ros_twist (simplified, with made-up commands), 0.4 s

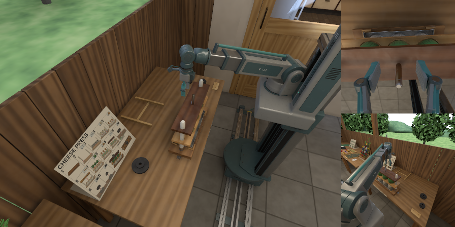R 559 259 337, 0 1 -100, -1 -100 -1, 62. Base. Camera 339 1064 1030, 25 -64 -73, -94 -35 -1

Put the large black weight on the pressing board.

twist: {linear: {x: 0.067, y: -0.022, z: -0.109}, angular: {x: 0.00, y: 0.00, z: 0.00}}
gripper: {position: 0.062}
cmd_vel: {linear: {x: 0.000, y: 0.000}, angular: {z: 0.000}}
